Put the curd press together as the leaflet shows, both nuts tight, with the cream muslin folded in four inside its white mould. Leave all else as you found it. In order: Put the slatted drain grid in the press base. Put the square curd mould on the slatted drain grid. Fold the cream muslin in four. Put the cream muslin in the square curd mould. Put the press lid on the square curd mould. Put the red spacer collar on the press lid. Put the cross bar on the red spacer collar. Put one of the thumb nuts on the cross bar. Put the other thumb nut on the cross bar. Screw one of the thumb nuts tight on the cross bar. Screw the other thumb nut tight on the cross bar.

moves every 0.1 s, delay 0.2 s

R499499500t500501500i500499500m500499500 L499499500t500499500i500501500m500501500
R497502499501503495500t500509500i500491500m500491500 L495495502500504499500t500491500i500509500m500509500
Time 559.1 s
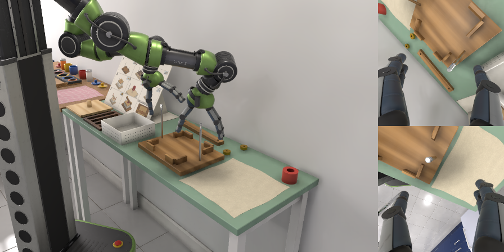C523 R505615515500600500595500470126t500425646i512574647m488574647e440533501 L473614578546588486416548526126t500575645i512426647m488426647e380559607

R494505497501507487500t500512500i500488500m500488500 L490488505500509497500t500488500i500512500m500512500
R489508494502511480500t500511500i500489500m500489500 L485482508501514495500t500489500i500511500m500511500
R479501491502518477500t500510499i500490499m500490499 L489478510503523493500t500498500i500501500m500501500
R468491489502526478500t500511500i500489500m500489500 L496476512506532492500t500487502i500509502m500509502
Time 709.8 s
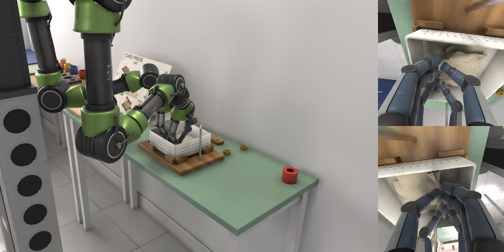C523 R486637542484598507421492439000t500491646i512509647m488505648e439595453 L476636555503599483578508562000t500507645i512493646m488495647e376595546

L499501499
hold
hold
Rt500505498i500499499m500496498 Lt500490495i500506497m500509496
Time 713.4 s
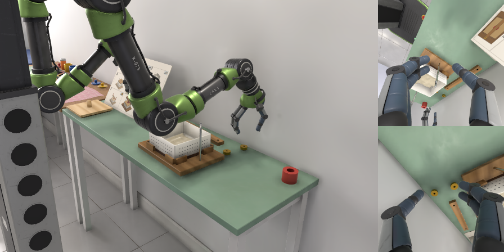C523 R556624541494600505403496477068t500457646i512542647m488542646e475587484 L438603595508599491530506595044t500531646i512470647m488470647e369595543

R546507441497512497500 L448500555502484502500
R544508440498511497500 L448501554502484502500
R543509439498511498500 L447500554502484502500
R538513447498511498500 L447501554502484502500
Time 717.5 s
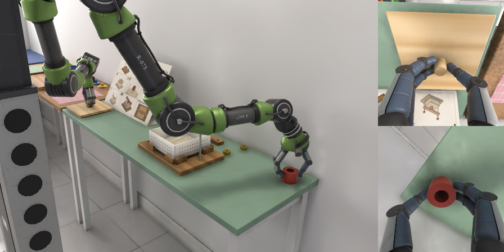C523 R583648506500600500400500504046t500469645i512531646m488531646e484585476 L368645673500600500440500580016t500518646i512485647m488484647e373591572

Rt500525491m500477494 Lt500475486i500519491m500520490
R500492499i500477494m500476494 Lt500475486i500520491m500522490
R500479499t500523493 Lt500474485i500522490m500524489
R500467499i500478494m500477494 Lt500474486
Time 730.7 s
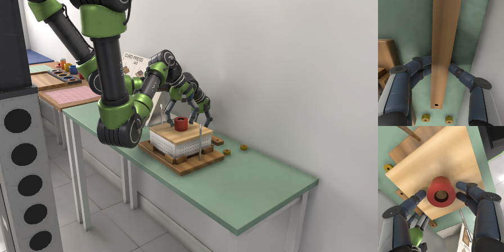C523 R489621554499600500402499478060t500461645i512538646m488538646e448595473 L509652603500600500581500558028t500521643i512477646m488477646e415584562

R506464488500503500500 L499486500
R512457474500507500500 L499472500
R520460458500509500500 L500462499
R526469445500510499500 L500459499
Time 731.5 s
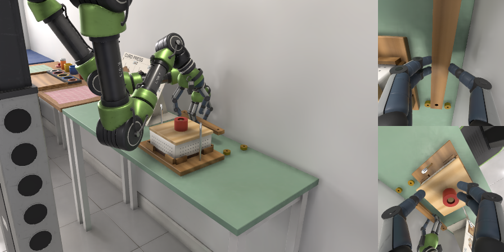C523 R500604533499600501400500492061t500460645i512539646m488539646e448595468 L509638603500600500581500558027t500521643i512477646m488477646e414584561

R533499432499511499500
R532503433499511499500
R527508442499509499500
R520511455499508499500
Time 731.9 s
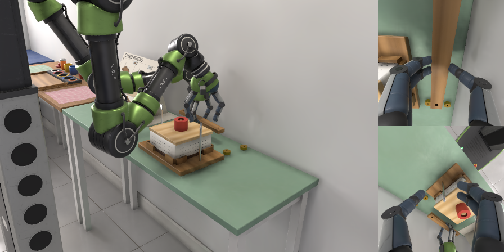C523 R511603512499600501400499504061t500460645i512539646m488539646e443595461 L509638603500600500581500558027t500521643i512477646m488477646e414584561

R512510472
R506506486
hold
hold
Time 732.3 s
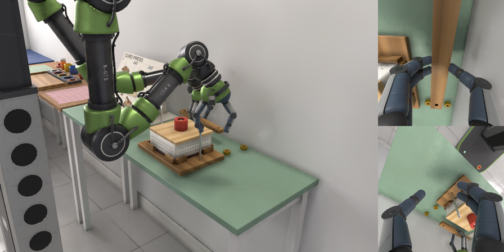C523 R516606500500600500401500511061t500460645i512539646m488539646e440595458 L509638603500600500581500558027t500521643i512477646m488477646e414584561

Lt500473488
hold
L498491498
L498478497
L495462492500499500500
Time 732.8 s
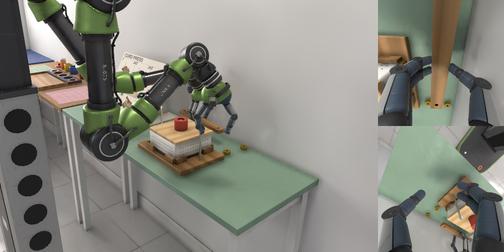C523 R516606500500600500401500511061t500460645i512539646m488539646e440595458 L509638603500600500581500558028t500522643i512477646m488477646e414584561

L492448483
L487442471500498500500
L482443460
L478449451500498500500
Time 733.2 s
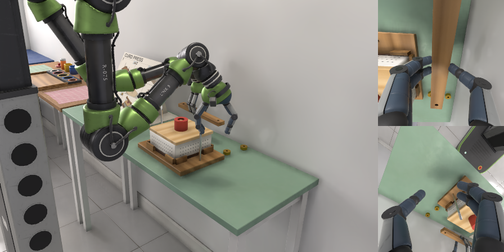C523 R516606500500600500401500511061t500460645i512539646m488539646e440595458 L507624599500600500581500559027t500522643i512477646m488477646e413585560

L475455445
L473463440500498501500
L471470437
L470479434499498501500
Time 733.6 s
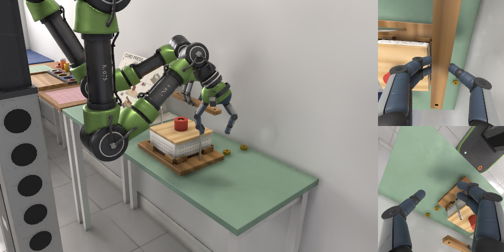C523 R516606500500600500401500511061t500460645i512539646m488539646e440595458 L500608580501600501580499560027t500522643i512477646m488477646e409588554

L469487433499498501500
L472497438
L477507451
L485510467500499501500
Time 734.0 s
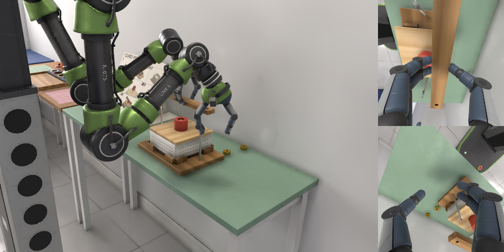C523 R516606500500600500401500511061t500460645i512539646m488539646e440595458 L491604560500600500579499562027t500522643i512477646m488477646e402590547

L491508483
L496504493
hold
hold
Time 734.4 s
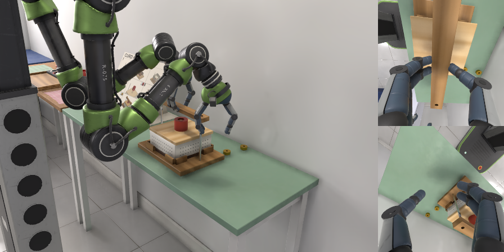C523 R516606500500600500401500511061t500460645i512539646m488539646e440595458 L488607554500600501578500563027t500522643i512477646m488477646e398592545

hold
hold
L500500501498500501500t500474489i500526490
L500502502497500502500
L500504502497500502500
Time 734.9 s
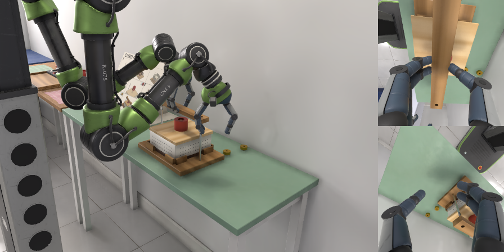C523 R516606500500600500401500511061t500460645i512539646m488539646e440595458 L488607554499600500578501562027t500522644i512477646m488477646e399592545

L500506502
L499507501499500501500
L499507500
L499507500
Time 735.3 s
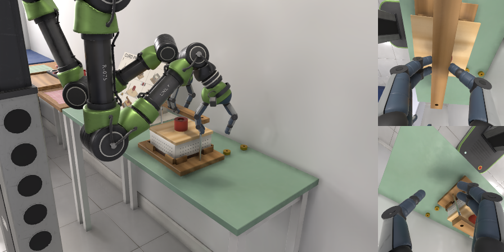C523 R516606500500600500401500511061t500460645i512539646m488539646e440595458 L489609554497600497578504562027t500522644i512477646m488477646e399591545

L499508500
L499499500
hold
hold
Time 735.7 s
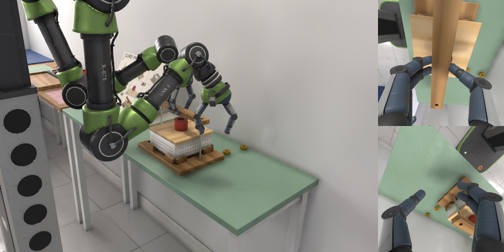C523 R516606500500600500401500511061t500460645i512539646m488539646e440595458 L489609554497600497578504562027t500522644i512478646m488478646e399591545

hold
hold
hold
L498498500
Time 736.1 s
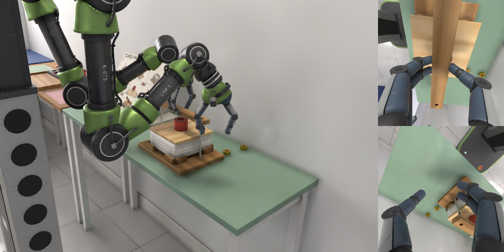C523 R516606500500600500401500511061t500460645i512539646m488539646e440595458 L489609554497600497578504562027t500522644i512478646m488478646e399591545

L499496500
L499494500
L499493500
hold
hold
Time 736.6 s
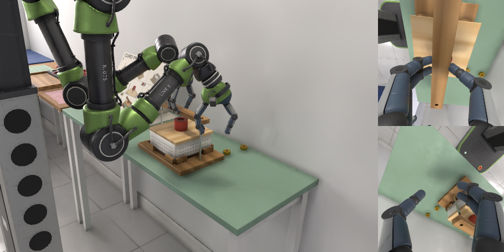C523 R516606500500600500401500511061t500460645i512539646m488539646e440595458 L489608554497600497578504562028t500522644i512478646m488478646e400591545

hold
hold
L499500500
L499502500
L499505500
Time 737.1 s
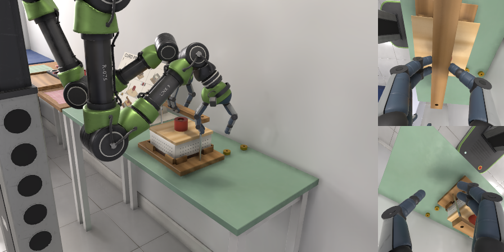C523 R516606500500600500401500511061t500460645i512539646m488539646e440595458 L489607554497600497578504562028t500522644i512478646m488478646e400591545

L499506500499500501500
L498507500
L498507500
L498508500500500500500
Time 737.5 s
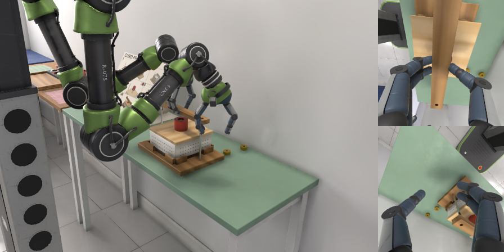C523 R516606500500600500401500511061t500460645i512539646m488539646e440595458 L489609554496600497578505562027t500522644i512477646m488477646e400591545

L499499500
hold
hold
hold
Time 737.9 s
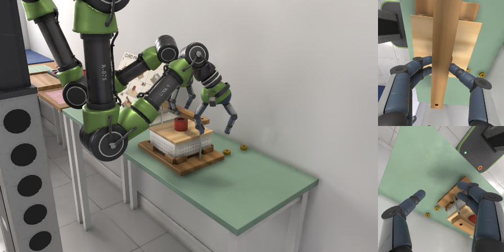C523 R516606500500600500401500511061t500460645i512539646m488539646e440595458 L489609554496600497578505562027t500522644i512478646m488478646e400591545

hold
Li500526489
L498499500
L498498500
L498496500
L499494500
L499493500
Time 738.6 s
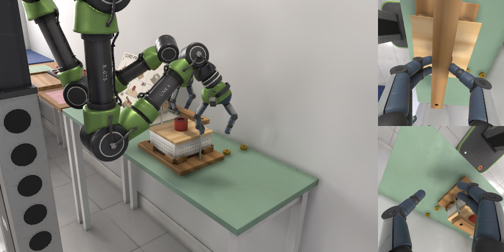C523 R516606500500600500401500511061t500460645i512539646m488539646e440595458 L489609554496600497578505562028t500522644i512478646m488478646e400591545

L499494500
hold
hold
hold
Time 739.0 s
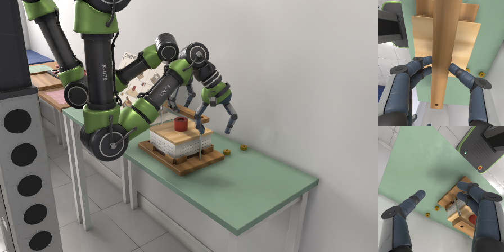C523 R516606500500600500401500511061t500460645i512539646m488539646e440595458 L488607554496600497578505562028t500522644i512478646m488478646e400591545

hold
L499501500
L499503500
L499505500
L499506500
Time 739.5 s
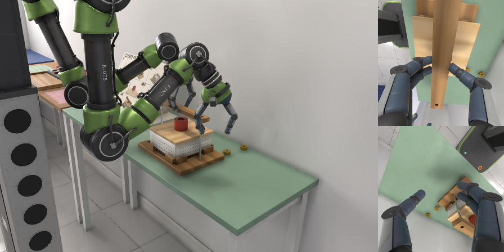C523 R516606500500600500401500511061t500460645i512539646m488539646e440595458 L489607554496600497578505562028t500522644i512478646m488478646e400591545

L499507500501500500500
L499507500
L499508499
L499499500500500500500
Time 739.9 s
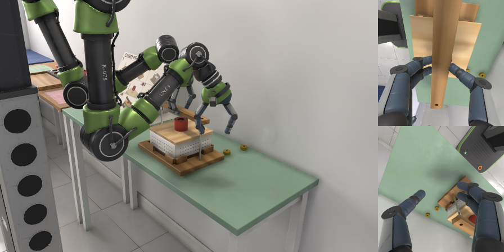C523 R516606500500600500401500511061t500460645i512539646m488539646e440595458 L489609555496600497578504562027t500522644i512478646m488478646e400591545

hold
hold
hold
hold
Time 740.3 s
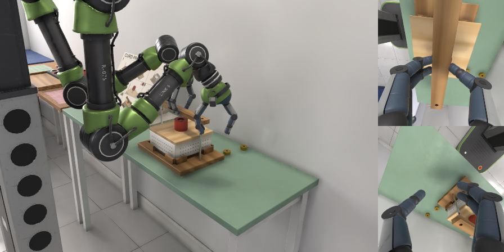C523 R516606500500600500401500511061t500460645i512539646m488539646e440595458 L489609555496600497578505562027t500522644i512478646m488478646e400591545

hold
L498497499
L498496499
L499494499
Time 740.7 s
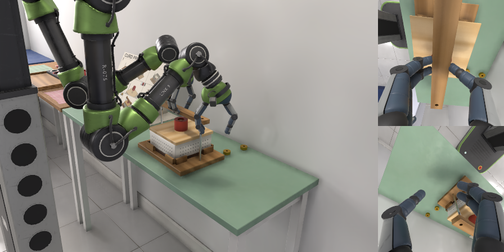C523 R516606500500600500401500511061t500460645i512539646m488539646e440595458 L489609555496600497578505562027t500522644i512478646m488478646e400591545

L499493500
hold
hold
hold
